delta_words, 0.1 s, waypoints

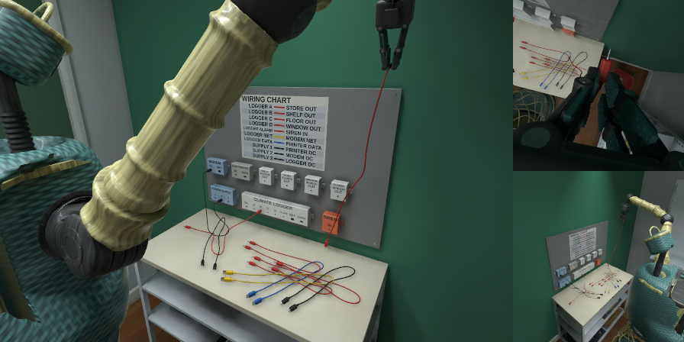R 361 -10 828, 14 97 21, 85 -1 -53, 11. Camera 766, -1 34 94, 100 2 0

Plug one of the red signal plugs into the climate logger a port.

R left 1 up 1 close 11
